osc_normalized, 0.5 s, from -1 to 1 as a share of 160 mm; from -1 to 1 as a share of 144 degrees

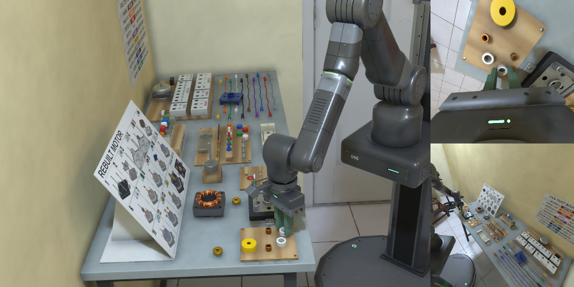R 581 -24 29, 1 0 -100, -21 -98 0, 23. Base. Camera 1355 616 826, -58 -66 -47, -71 70 -9

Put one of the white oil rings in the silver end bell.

[-0.003, -0.002, 0.099, -0.001, 0.001, -0.002, 0.70, 0.000, 0.000, 0.000]
